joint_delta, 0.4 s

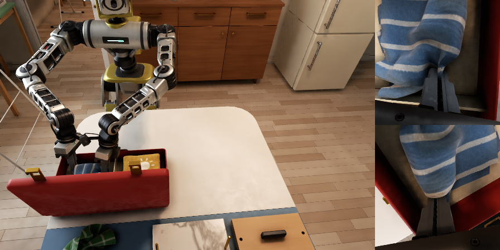R joints 78 19 -87 65 69 -75 -36, 593 -112 37, 24 -1 -97, 96 -11 24, 2. L joints 83 7 -99 50 92 -61 -55, 607 15 37, 21 -22 -95, -96 12 -24, 3. Torso joints 358. Base. Camera 1200 312 841, -73 2 -68, 0 100 3

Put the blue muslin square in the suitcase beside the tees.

R494491500477498510488513 L490486504469501502482511 B500500500
